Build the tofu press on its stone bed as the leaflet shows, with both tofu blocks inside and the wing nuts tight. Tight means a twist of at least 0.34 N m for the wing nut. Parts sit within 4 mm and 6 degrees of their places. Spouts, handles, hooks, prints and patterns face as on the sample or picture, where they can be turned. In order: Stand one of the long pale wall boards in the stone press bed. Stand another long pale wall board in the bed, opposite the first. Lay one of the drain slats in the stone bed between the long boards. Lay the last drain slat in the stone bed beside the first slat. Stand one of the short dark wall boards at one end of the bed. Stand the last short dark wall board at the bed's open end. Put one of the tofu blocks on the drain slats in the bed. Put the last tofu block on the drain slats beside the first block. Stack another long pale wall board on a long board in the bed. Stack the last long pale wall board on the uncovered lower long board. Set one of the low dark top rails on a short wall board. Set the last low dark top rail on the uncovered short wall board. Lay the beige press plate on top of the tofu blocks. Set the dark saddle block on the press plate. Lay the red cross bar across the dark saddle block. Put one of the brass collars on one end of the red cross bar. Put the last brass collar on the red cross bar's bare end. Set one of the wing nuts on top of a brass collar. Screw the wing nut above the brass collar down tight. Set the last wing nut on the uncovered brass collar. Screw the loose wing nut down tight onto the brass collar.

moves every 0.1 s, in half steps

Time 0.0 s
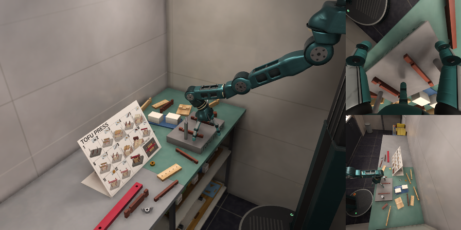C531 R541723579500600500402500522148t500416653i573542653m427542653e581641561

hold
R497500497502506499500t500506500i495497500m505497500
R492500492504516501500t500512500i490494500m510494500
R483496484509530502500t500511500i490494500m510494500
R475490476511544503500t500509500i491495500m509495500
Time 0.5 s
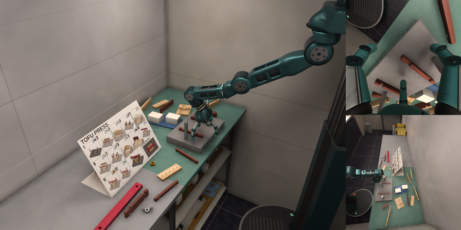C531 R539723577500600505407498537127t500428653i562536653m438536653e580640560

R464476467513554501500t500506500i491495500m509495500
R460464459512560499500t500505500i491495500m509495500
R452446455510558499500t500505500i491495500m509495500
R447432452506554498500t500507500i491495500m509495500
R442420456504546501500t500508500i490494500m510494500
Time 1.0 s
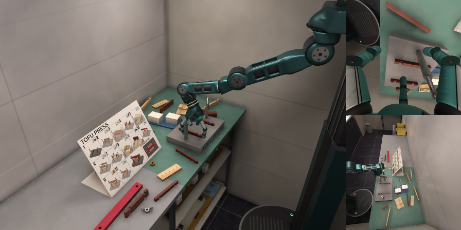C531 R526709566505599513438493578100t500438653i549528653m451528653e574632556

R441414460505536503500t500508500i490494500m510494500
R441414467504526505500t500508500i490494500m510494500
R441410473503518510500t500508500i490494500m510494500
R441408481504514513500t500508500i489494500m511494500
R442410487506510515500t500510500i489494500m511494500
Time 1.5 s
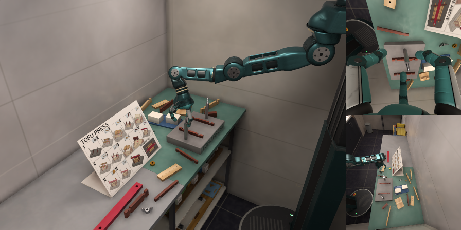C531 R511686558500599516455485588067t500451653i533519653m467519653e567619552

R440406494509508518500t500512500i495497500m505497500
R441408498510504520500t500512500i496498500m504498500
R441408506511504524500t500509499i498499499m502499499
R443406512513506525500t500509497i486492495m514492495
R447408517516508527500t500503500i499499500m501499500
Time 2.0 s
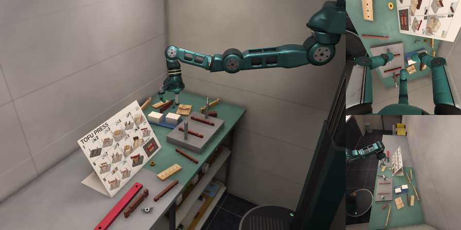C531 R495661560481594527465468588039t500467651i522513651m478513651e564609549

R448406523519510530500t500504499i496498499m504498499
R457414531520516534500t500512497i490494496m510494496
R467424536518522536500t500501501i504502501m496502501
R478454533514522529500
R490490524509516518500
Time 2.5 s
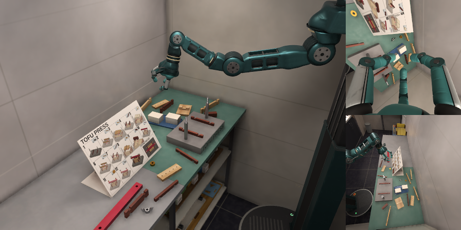C531 R485642568463581545491448585041t500470652i525514652m475514652e565612548

R497510513505510509500
hold
R500502500501500502500
hold
hold
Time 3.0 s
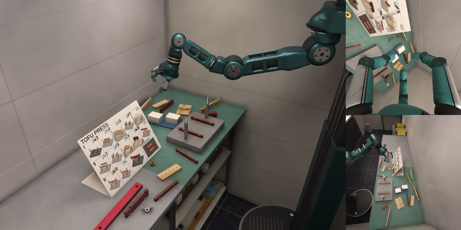C531 R485644569461579547495447585045t500469653i527515652m473515652e566616548

hold
B504500500
B514500500
B528500500
B541500500
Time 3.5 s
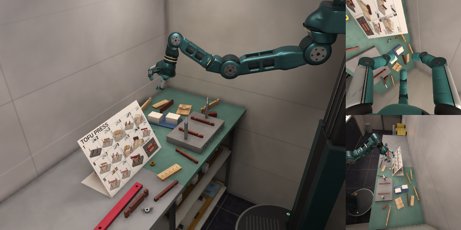C531 R479642570461579547495447585045t500469653i527515652m473515652e560616549

B552500500
B559500500
B562500500
B562500500
B558500500
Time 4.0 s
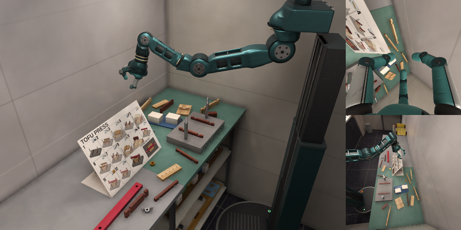C531 R446644578461579547495447585045t500469653i527515652m473515652e530616556

B551500500
B541500500
B530500500
B516500500
B504500494
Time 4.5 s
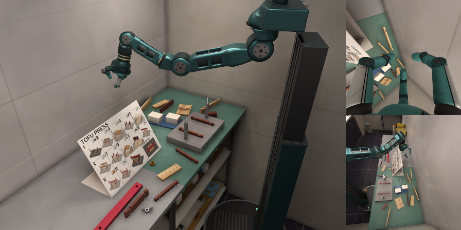C531 R429645582462580547495447585045t500469653i527515652m473515652e511616560

B499500480
R511492501 B499500462
B500500447
R495506510 B500500438
B500500437
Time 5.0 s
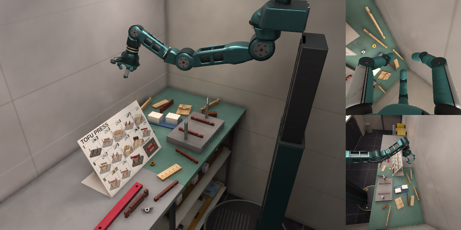C531 R440644612470579553509447584045t500469653i527515652m473515652e515616574

B500500443
B500500456
R503494494 B500500473
R500496493
R494500494
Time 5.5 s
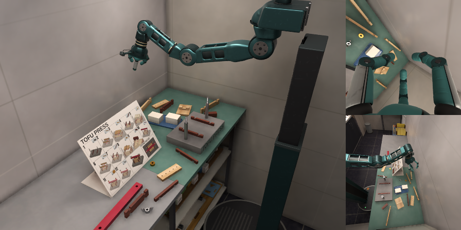C531 R449643631476579556519447583045t500469653i527515652m473515652e520616588

hold
R497502499
hold
hold
hold
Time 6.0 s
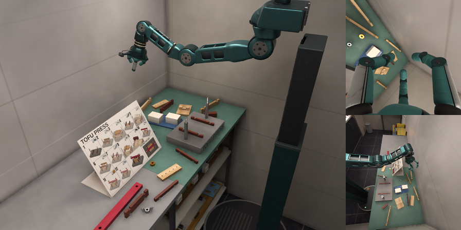C531 R448644630476579556518447583045t500469653i527515652m473515652e520616587

hold
hold
R498500508496508505500
R502500518492518510500
R503500531487530517500
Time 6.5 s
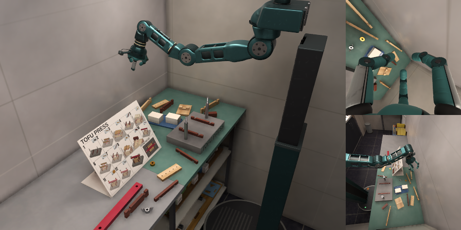C531 R448644632477580555528452583045t500469653i527515652m473515652e521615589

R504500540482538525500
R504500549477544528500
R504500552476544529500
R503500555476544529500
R504498556477544531500
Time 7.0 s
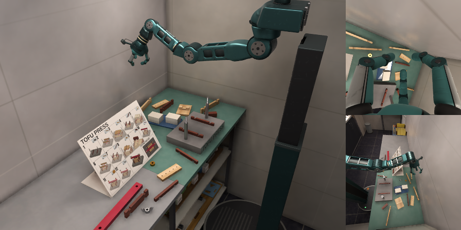C531 R449644646477585547569481570045t500469653i527515652m473515652e525616597

R506496560476546534500
R508498563478546532500
R509498567479546531500
R508500570478546530500
R508502566478546530500
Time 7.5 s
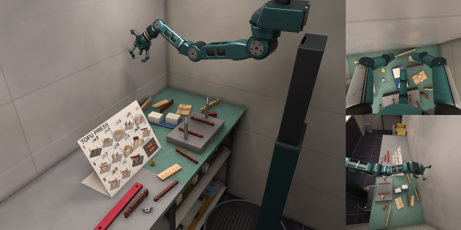C531 R451644663470587539593516534045t500469653i527515652m473515652e532617605

R508502563478546530500
R507504557478544530500
R506502552478544532500
R505502546478540532500
R504502540478536530500
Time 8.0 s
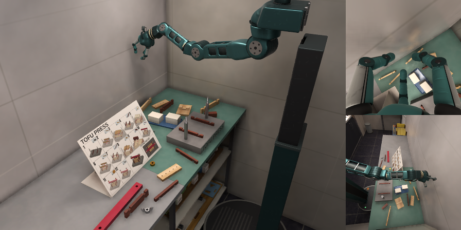C531 R452644677460585534589545491045t500469653i527515652m473515652e536618610

R503498528483526522500
R502498518491516515500
R500500507495508508500
hold
hold
hold
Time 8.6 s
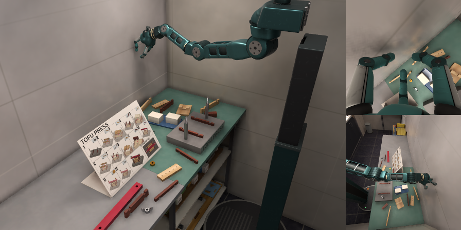C531 R453644681456584533582552477045t500469653i527515652m473515652e538618611

R500504500
R500510500e500512500
R500520500e500522500
R500526500e500528500
R500532500e500532500
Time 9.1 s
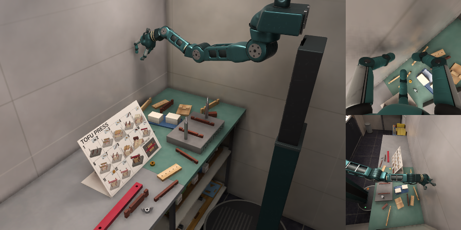C531 R453648681456584533582552478045t500469653i527515652m473515652e538622611

R500540500e500540500
R500548500e500546500
R500554500e500548500
R500550500e502546499
R500546500e500544500
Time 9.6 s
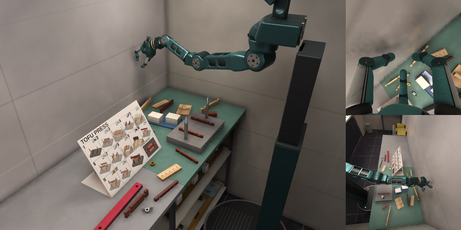C531 R453661681456584533582552478045t500469653i527515652m473515652e538634611

R500542500e500544500
R500546500e500546500
R500544500e500546500
R500546500e500546500
R500544500e500546500
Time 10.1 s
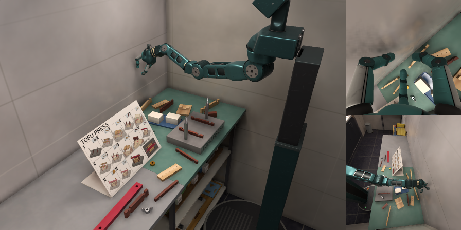C531 R453673681456584533582552478045t500469653i527515652m473515652e538646611

R500546500e500546500
R500546500e500546500
R500546500e500546500
R500546500e500546500
R500548500e500546500
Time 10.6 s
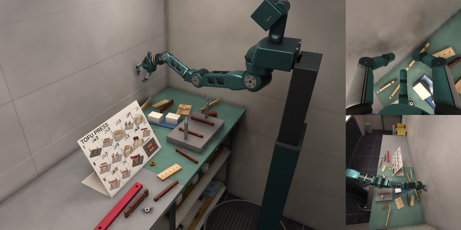C531 R453685681456584533582552478045t500469653i527515652m473515652e538658611

R500544500e500546500
R499544498e500546500
R499544498e500546500
R500546500e500546500
R500548500e500546500
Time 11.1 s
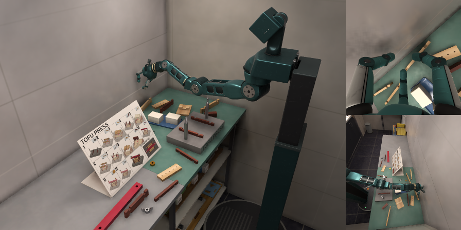C531 R452698680456584533582552478045t500469653i527515652m473515652e538670611

R500546500e500546500
R502544499e500546500
R502540499e500542500
R500538500e500538500
R500540500e500540500
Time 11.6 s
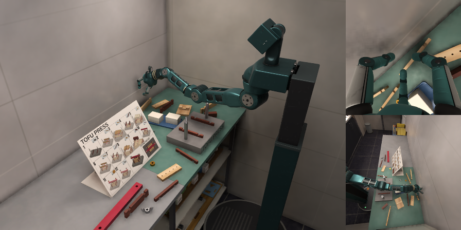C531 R453709680456584533582552478045t500469653i527515652m473515652e538682611

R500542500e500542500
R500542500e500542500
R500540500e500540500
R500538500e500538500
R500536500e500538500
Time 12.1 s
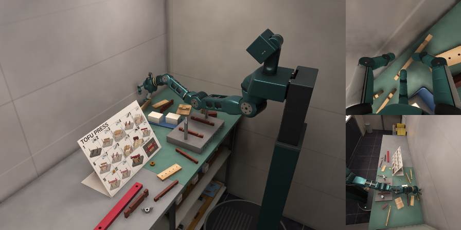C531 R453720680456584533582552478045t500469653i527515652m473515652e538693611

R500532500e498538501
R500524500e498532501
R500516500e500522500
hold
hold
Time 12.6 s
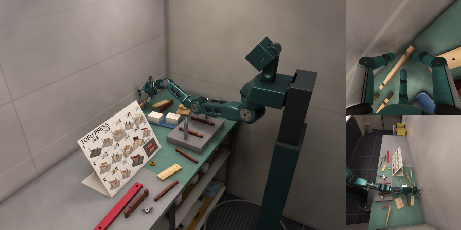C531 R453726681456584533582552478045t500469653i527515652m473515652e538700611

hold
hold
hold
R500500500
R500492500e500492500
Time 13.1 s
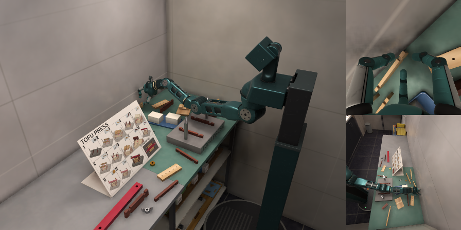C531 R453725681456584533582552478045t500469653i527515652m473515652e538699611

R500482500e500482500
R500472500e500470500
R500464500e500462500
R500454500e500458500
R500450500e500458500
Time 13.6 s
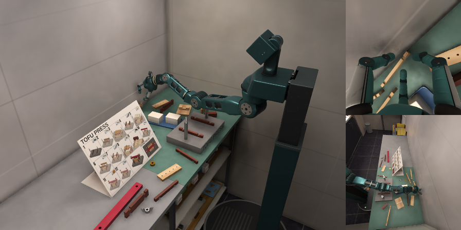C531 R453716681456584533582552478045t500469653i527515652m473515652e538691611

R500454500e500460500
R500460500e500462500
R500464500e500464500
R500466500e500466500
R502470499e502468499
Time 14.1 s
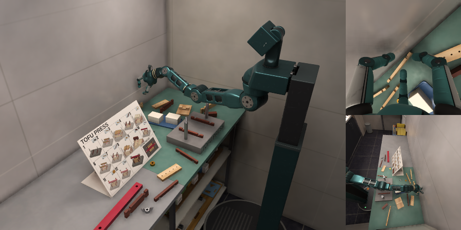C531 R453705681456584533582552478045t500469653i527515652m473515652e537681611

R500464500e502462499
R500462500e500460500
R499458498e500460500
R499460498e500462500
R500464500e500464500
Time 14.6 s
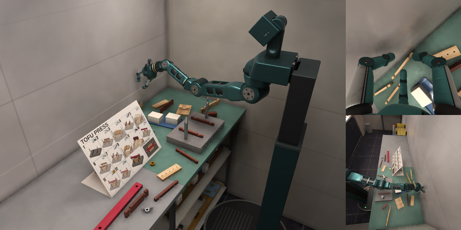C531 R452695680456584533582552478045t500469653i527515652m473515652e537671611

R500466500e500464500
R500464500e500462500
R500462500e500462500
R500462500e500464500
R500466500e500466500
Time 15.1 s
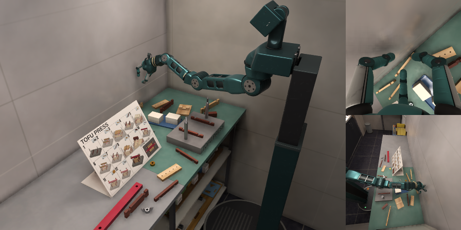C531 R452685681456584533582552478045t500469653i527515652m473515652e537661611

R500466500e500466500
R500466500e502466499
R502464499e500464500
R502460499e500460500
R500458500e500456500
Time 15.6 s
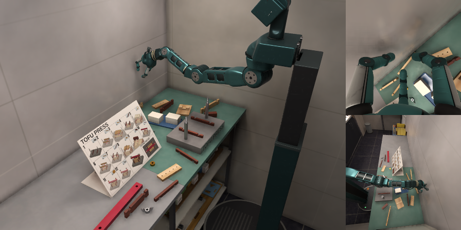C531 R453675680456584533582552478045t500469653i527515652m473515652e538651611

R500458500e500456500
R500456500e500456500
R500456500e500458500
R500464500e500462500
R500474500e502466499
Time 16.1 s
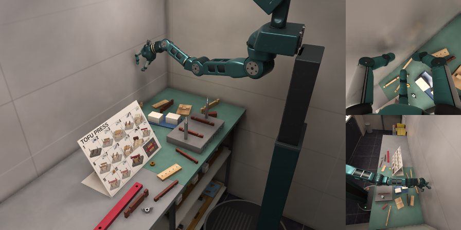C531 R453665681456584533582552478045t500469653i527515652m473515652e538640611

R500484500e502478499
hold
hold
hold
hold
hold
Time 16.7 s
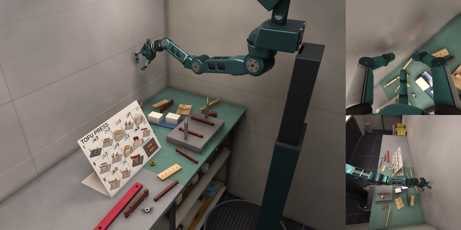C531 R453663681456584533582552478045t500469653i527515652m473515652e538637611

R512496493501498497500
R526496484500496496500
R546498476498496492500
R563496468499498491500
R573494462499498491500
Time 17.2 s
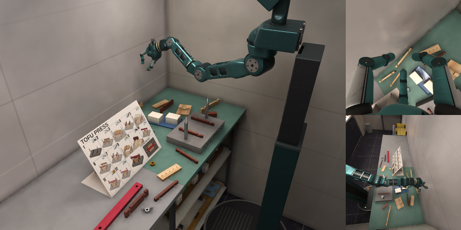C531 R463663675460586532586548480045t500469653i527515652m473515652e542648610

R576494456498496489500
R573494458498496489500
R564496463498498489500
R545498474499500491500
R528500485499500494500
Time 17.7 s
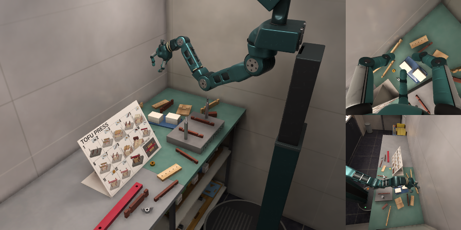C531 R480661666466589531589541481045t500469653i527515652m473516652e548660606

R514502492
hold
R500498500
hold
hold
R500500500
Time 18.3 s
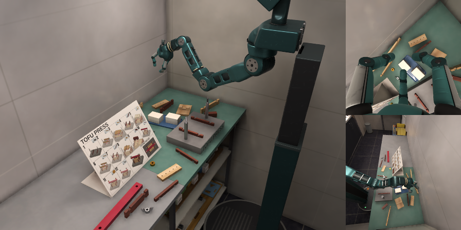C531 R481662665467589530590540481045t500469653i527515652m473516652e549660606

B496500500
B485500500
B469500500
B455500500
B447500500
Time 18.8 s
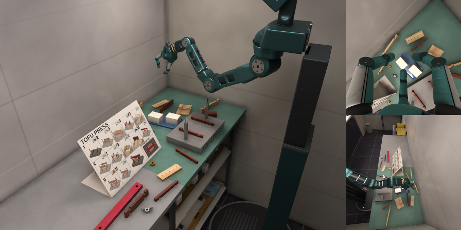C531 R489663660467590530590539481045t500469653i527515652m473515652e559660601

B446500500
B451500500
B463500500
B478500500
B493500503
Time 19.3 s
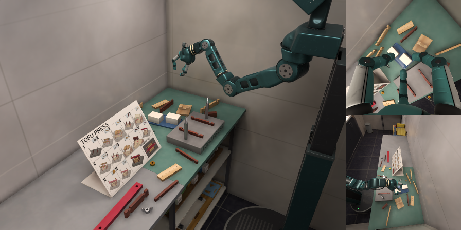C531 R512661648466589530590540481045t500469653i527515652m473516652e578660590

B501500512
B502500526
R495502499 B500500541
R501496493502498499500 B500500554
R503494492 B500500564
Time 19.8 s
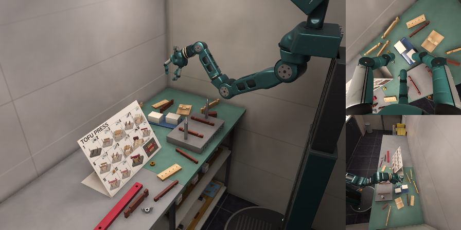C531 R497662633464589526591540492045t500469653i527515652m473515652e571660583

B500500571
R496502500 B500500574
B500500575
B500500573
B500500568
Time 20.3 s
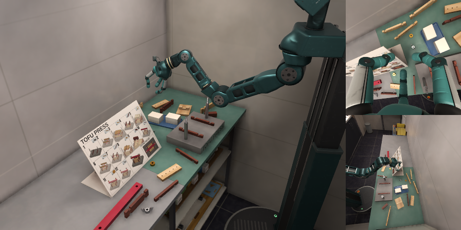C531 R474662591458589516590539517045t500469653i527515652m473515652e559660561

B500500559
R502500502 B500500547
B500500534
B500500520
R500500504 B502500507
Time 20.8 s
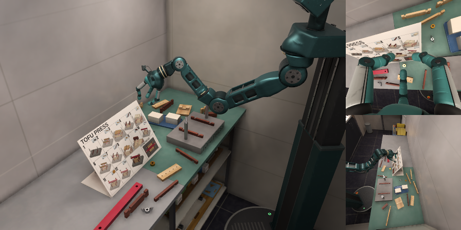C531 R466662563456589509586539531045t500469653i527515652m473516652e554660548

R502500504 B512500500
B526500499
B541500500
B552500500
B558500500
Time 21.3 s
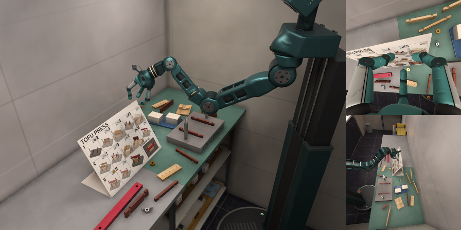C531 R451661563455589509586540531045t500469653i527515652m473516652e539660547

B557500500
B552500501
B542500501
B528500501
B512500499
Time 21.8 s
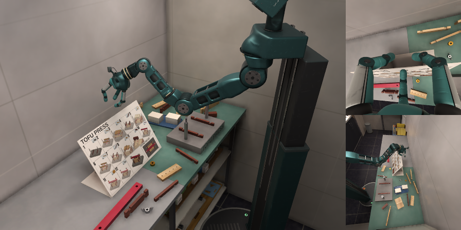C531 R425662561456590509587539531045t500469653i527515652m473515652e514660546

B502500493
R510492502 B499500481
R508494504 B499500466
R500500504500502500500 B500500453
R494504504 B500500442
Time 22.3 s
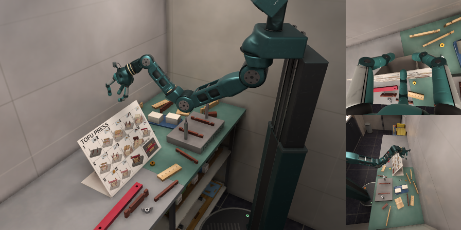C531 R430661577457589513589540523045t500469653i527515652m473516652e516660554

R496504502 B500500433
R502500502 B500500427
B500500425
R504496501 B500500425
B500500429
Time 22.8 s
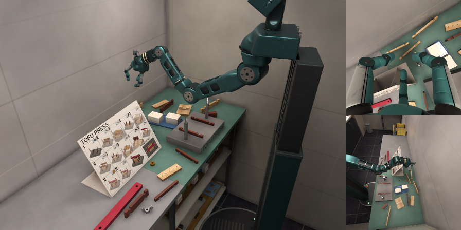C531 R449661621462589524592540499045t500469653i527515652m473516652e526660575

B500500436
B500500445
R499500498 B500500457
B500500470
R498500497 B500500484
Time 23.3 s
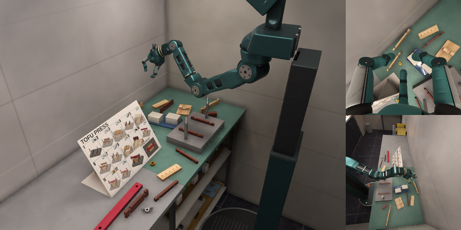C531 R470662647467589530590540482045t500469653i527515652m473516652e537660588

R495500496
R495500496
hold
hold
hold
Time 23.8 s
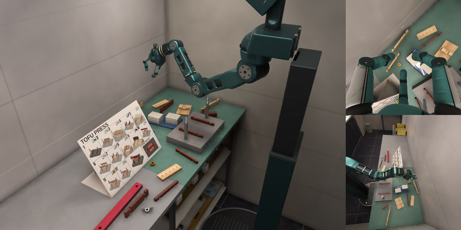C531 R470662648467589531590539481045t500469653i527515652m473515652e537660589

R504500502
R515508505497504499500
R531516512493508497500
R551528522491512494500
R571538531489514493500
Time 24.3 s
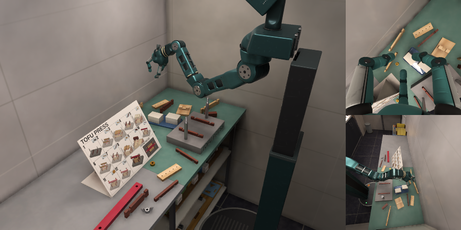C531 R476665650471591529590537475045t500469653i527515652m473516652e540662590

R584546533487514494500
R588548532487514494500
R589550530488514491500
R589552530489514490500
R588550528490512492500
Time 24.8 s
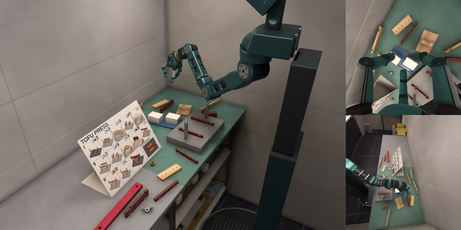C531 R500678658480596522587527460045t500469653i527515652m473516652e552667592

R588550528490512495500
R589552530490512495500
R589552530491510494500
R587550531493510493500
R586552529491512494500
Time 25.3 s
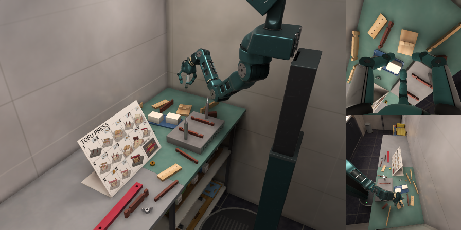C531 R523692666487598515584519449045t500469653i527515652m473515652e564671594

R586552529491512494500
R586550529491512494500
R589552530491514494500
R588552528490516492500
R586554524490516492500
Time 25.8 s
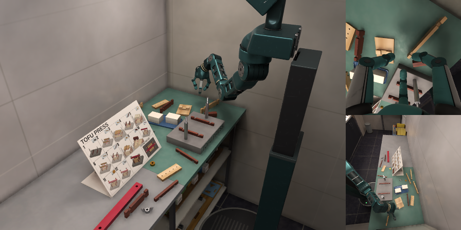C531 R547706673494600507578509437045t500469653i527515652m473515652e574671596

R584558521490516492500
R572564517491514494500
R557564512494512494500
R532554506
R513538502499502498500
